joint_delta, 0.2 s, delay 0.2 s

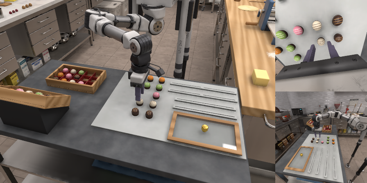R joints 38 103 -88 101 -77 90 -32, 728 113 61, 0 -1 -100, 100 9 -1, 41. Torso joints 613. Base. Camera 1403 371 603, -75 -30 -59, -37 93 0

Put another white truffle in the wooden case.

R499484479508480482504495 B500500500
